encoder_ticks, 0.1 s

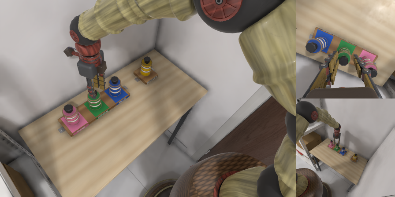R joints -29 23 29 80 0 47 159, 583 307 163, 0 0 -100, -77 64 0, 42. Torso joints 255. Base. Camera 113 351 793, 48 -30 -82, -37 -92 12
1719,2315,2383,2954,2050,2585,3854,42,255,0,0,2048

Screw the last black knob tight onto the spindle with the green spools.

1714,2252,2386,3004,2049,2597,3757,82,255,0,0,2048
